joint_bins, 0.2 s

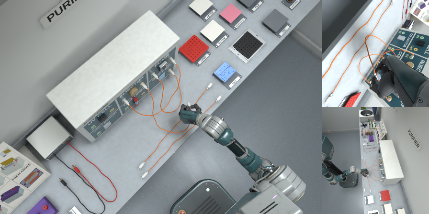R joints -1 13 -5 126 7 -74 -80, 506 -202 117, 64 -56 -53, 41 83 -37, 2, tips 19 34 107, 18 57 108, 7 45 63, -10 43 56, -22 42 51. Torso joints 796. Base. Camera 292 161 1483, 20 -19 -96, -65 -76 1

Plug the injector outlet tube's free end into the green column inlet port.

141 130 86 129 104 107 133 1 127 127 129 127 129 130 128 128 128 128 128 128 128 128 128 128 128 128 128
